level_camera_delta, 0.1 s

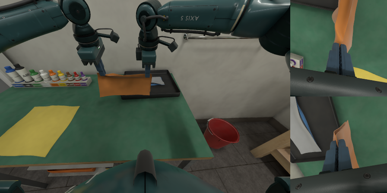R 10 212 395, -1 98 20, 2 20 -98, 3. L -185 198 383, -1 98 20, 2 20 -98, 2. Base. Head 0 41. Camera 399, 0 66 75, 100 0 0

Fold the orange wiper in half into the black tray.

R518500524507499500497 L516501522507499501498 B500500500 E500500
